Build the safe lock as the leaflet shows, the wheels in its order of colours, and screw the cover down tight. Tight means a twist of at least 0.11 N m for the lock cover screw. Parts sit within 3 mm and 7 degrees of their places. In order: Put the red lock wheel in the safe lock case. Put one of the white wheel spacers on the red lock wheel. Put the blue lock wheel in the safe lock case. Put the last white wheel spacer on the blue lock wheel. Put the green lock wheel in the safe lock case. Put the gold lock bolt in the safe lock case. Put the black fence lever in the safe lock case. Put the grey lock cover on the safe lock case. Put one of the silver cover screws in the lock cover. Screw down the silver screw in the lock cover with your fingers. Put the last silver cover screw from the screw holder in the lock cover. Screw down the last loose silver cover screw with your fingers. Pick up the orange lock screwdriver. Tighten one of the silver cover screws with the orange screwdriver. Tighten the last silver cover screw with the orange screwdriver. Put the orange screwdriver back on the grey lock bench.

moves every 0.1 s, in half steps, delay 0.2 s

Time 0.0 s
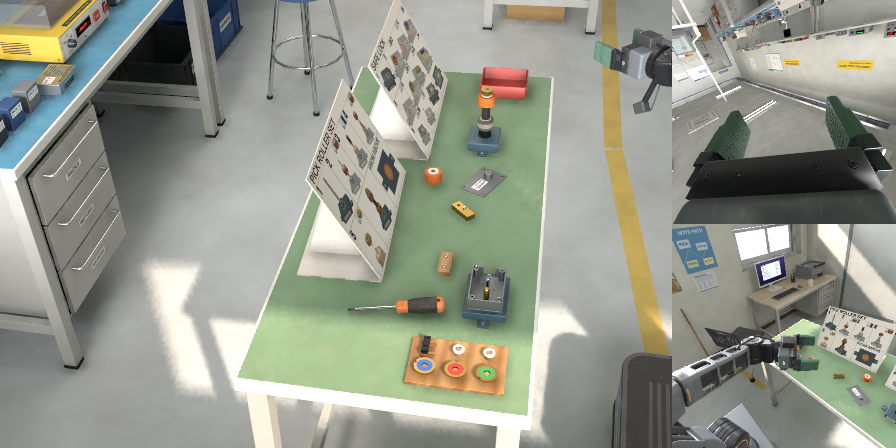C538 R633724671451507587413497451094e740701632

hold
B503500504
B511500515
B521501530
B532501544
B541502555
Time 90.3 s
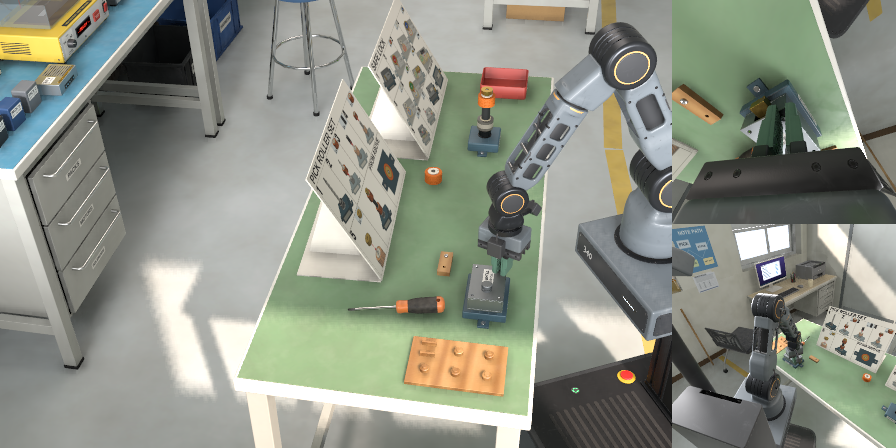C538 R571822611500600500576500435008e620703617

R500498503501524501500
R500498503500504500500
hold
hold
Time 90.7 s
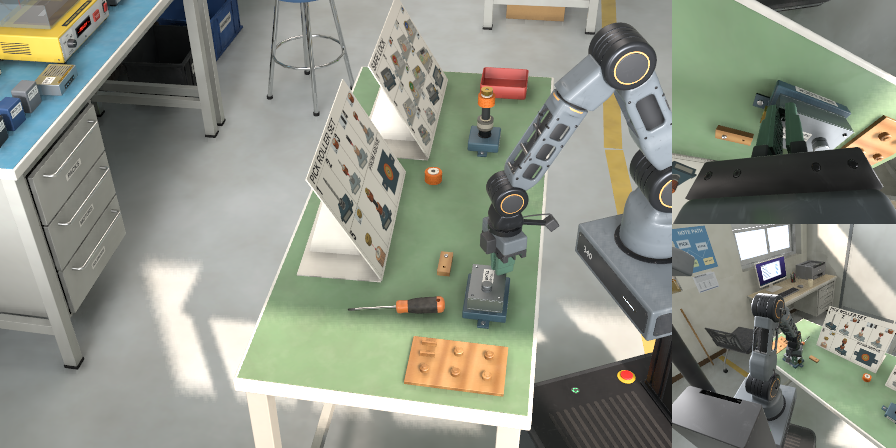C538 R571822611500600500534500406012e620703617

hold
hold
R500500500500454500500
R500500500500408500500
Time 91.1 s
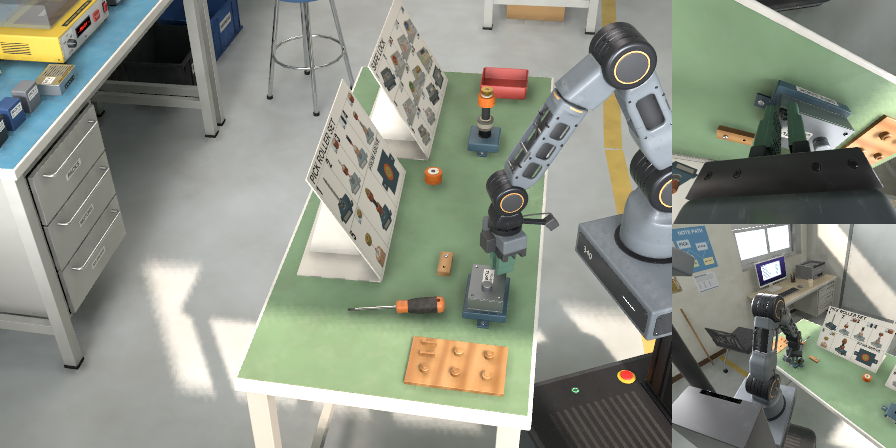C538 R571821612500600500534500406012e620703618

R500500500500388500500
R500500500499386499500
R500500500499388499500
R500500500497386500500
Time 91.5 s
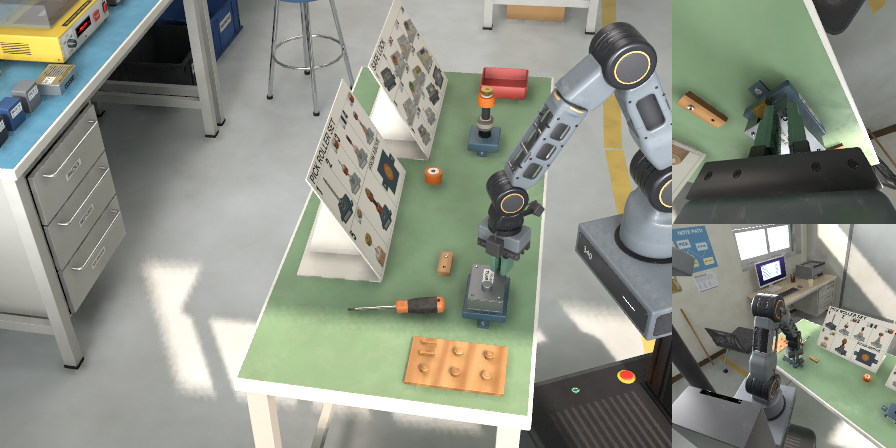C538 R571821612500600500584500445012e620703617

R501500499497386500500
R500500500500386500500
R500500500500388500500
R500500500499388499500
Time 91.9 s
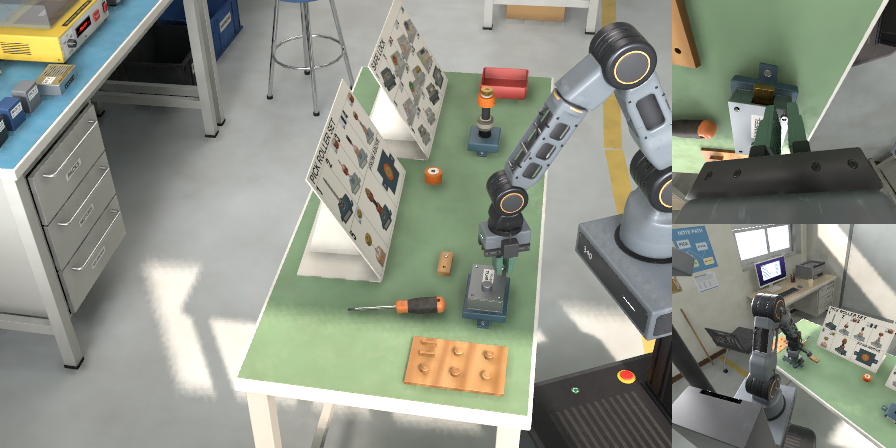C538 R571821611500600500597500525012e620703618

R500500500499388499500
R500500500500386500500
R500500500499386501500
R500500500497388500500
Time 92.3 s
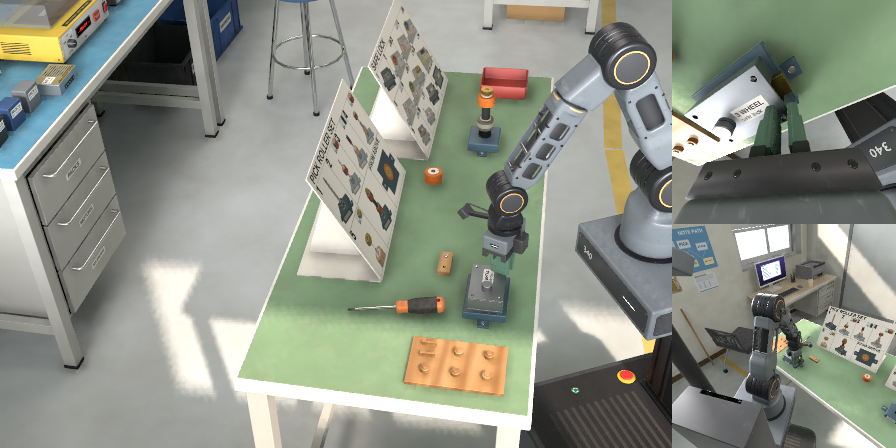C538 R571821611500600500546500589012e620703617

R499500501499388499500
R500500500500386500500
R500500500500388500500
R500500500500390500500
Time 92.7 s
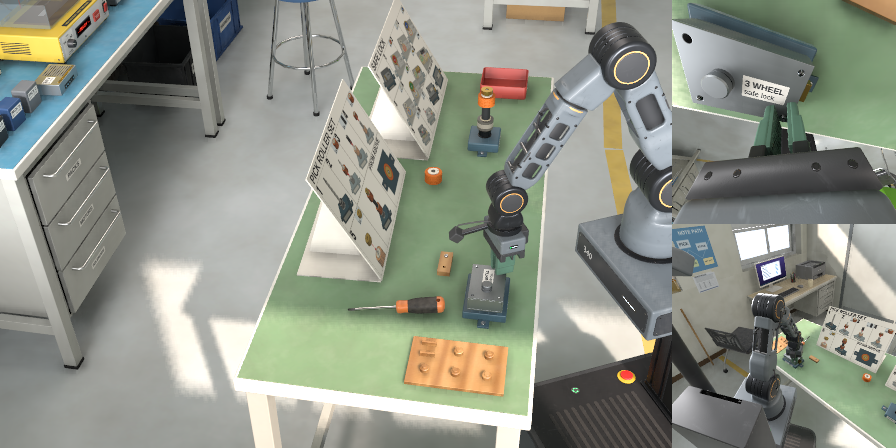C538 R571821612500600500465500594012e620703618

R500500500499388499500
R500500500499386499500
R500498500499388501500
R500500500499388501500
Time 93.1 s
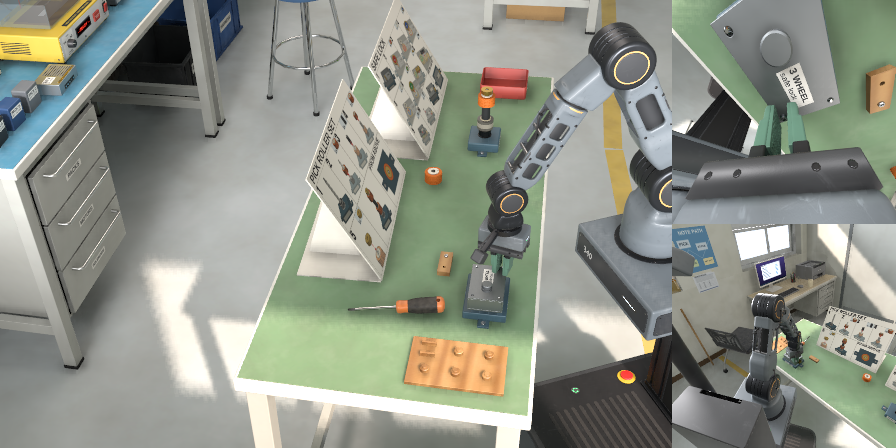C538 R571821611500600500407500537012e619703617

R500500500500386500500
R500500500500388500500
R500500500499386499500
R500500500499388499500
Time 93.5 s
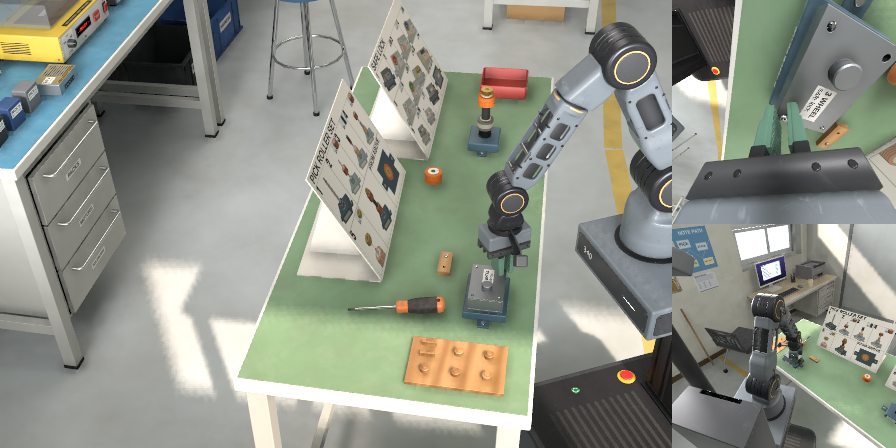C538 R571821612500600500410500456012e620703617

R500500500500388500500
R500500500499396501488
R500500500499434499500
hold
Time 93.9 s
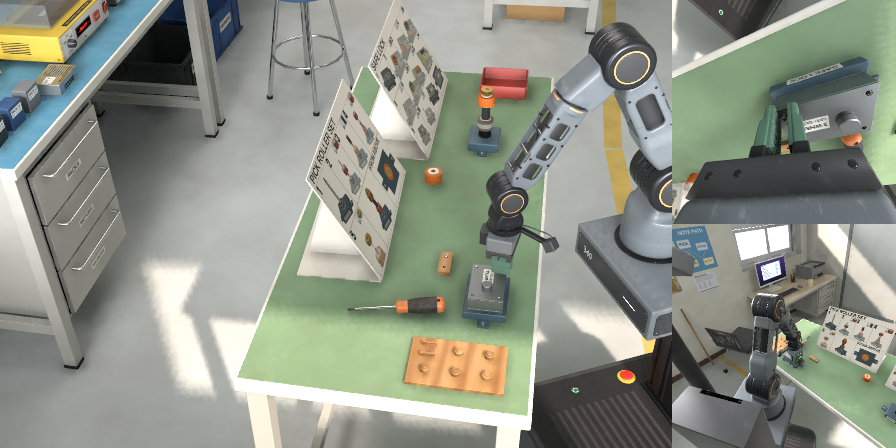C538 R571821611500600500471500404012e620703617

R500500500500496500500
hold
hold
R501500501500508500500
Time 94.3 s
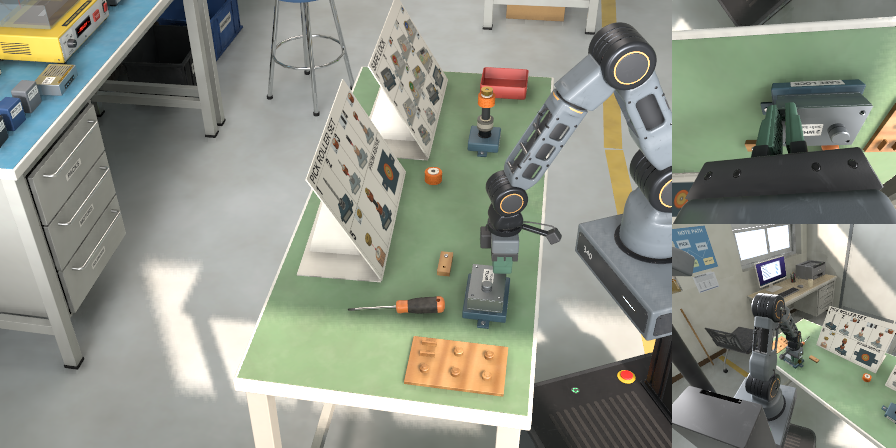C538 R571821611500600500491500400008e619703617

R501500501500546500500
R500500500500588500500
R500500500500610500500
R500500500503614500500
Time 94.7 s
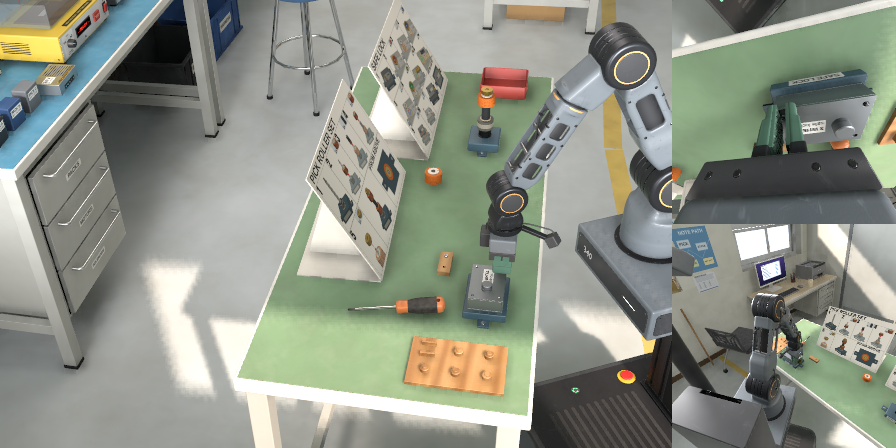C538 R571821611500600500469500405008e620703617

R500500500503612500500
R500500500500614500500
R500500500500614500500
R500498500500612500500
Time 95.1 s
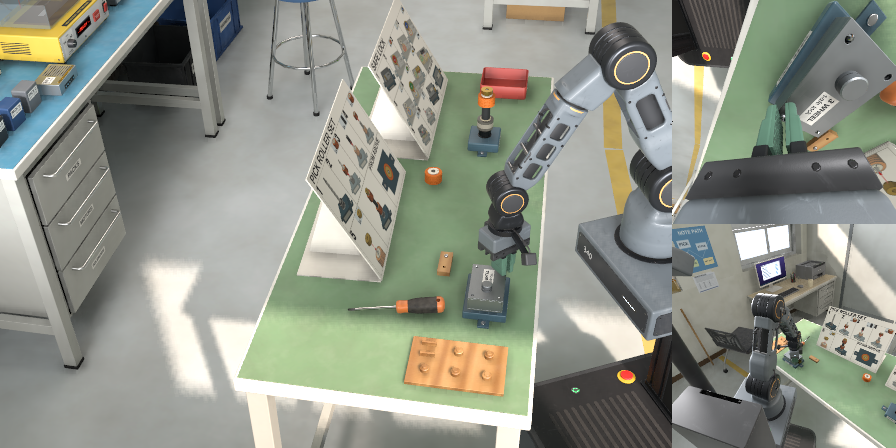C538 R571822612500600500405500470008e620703617

R499498499503612500500
R499498499503614500500
R499498499501614501500
R497498500499612501500
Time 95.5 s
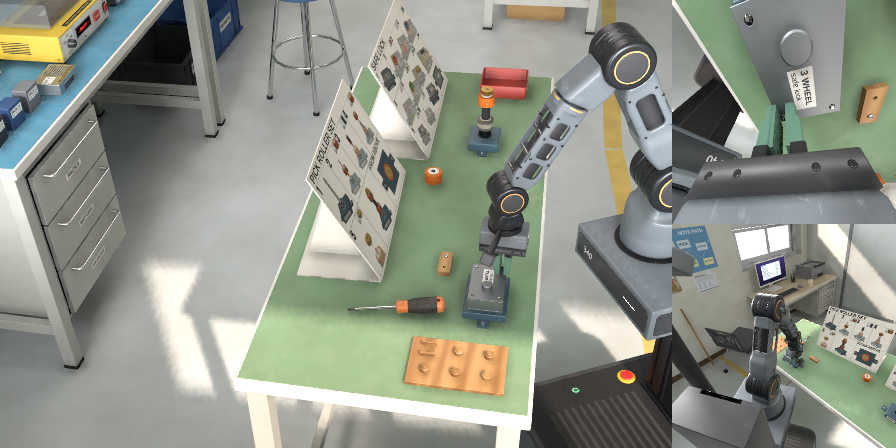C538 R571822612500600501409500541008e620703617

R497498500500612500500
R497498500501612501500
R497498500501614501500
R497498500501612501500
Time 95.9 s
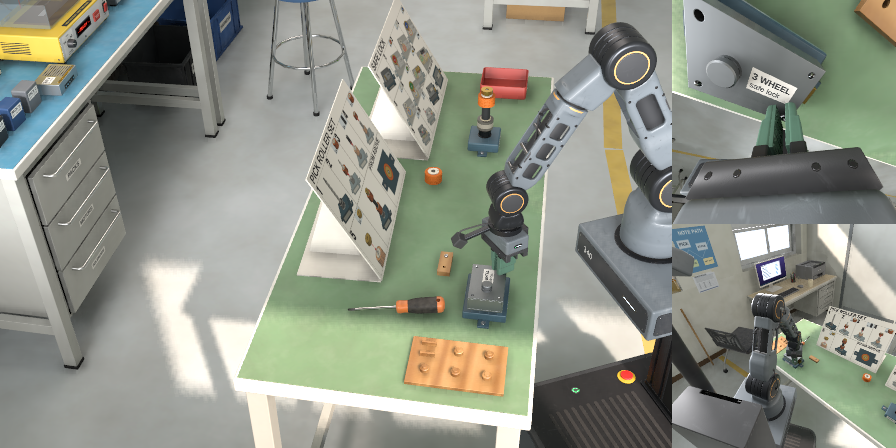C538 R571822611501600500468500595008e619703617

R497498500501614501500
R496498502501612501500
R496498502501614501500
R497498503501614501500
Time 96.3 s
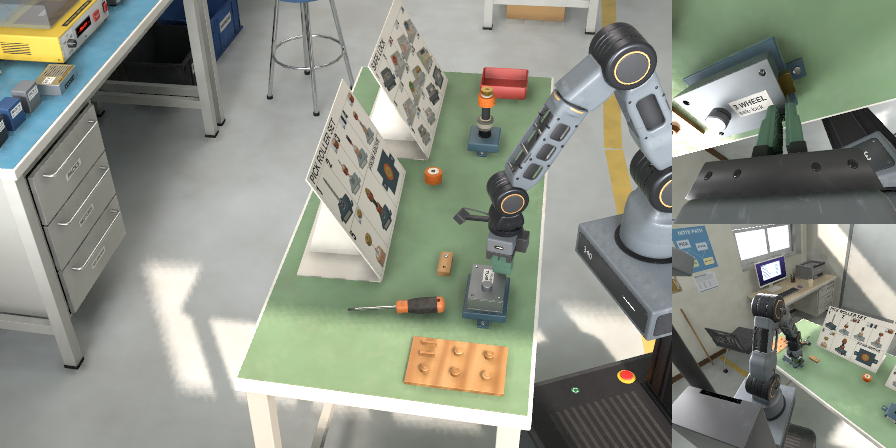C538 R571822611500600500549500587008e620703617

R497498503501614501500
R497498503501612501500
R497498503501612501500
R499498501501612501500
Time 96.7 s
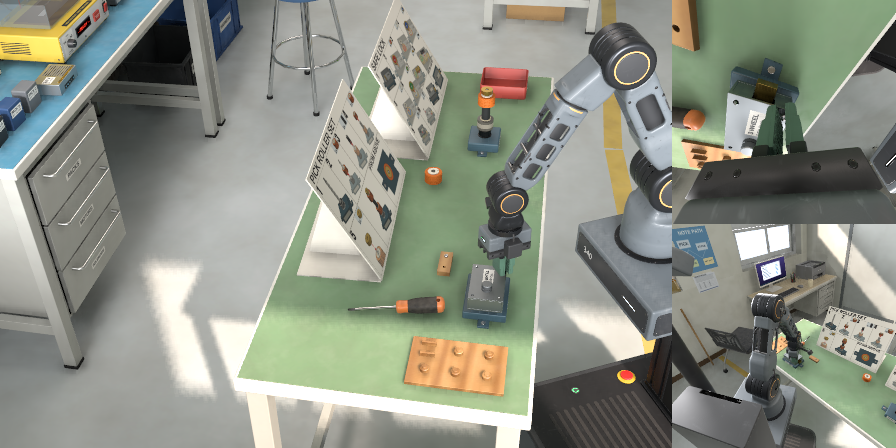C538 R571822611500600500598500522008e619703617

R499498501501614501500
R500498503503612500500
R500498503503612500500
R500498503500606500514
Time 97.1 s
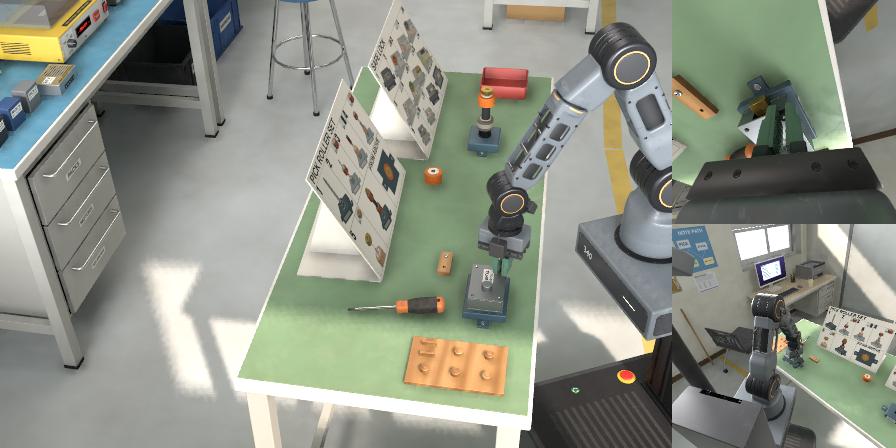C538 R571822611500600500582500443008e620703617

R500498503500566500505
R500498503501524499500
hold
R500500500500500500500
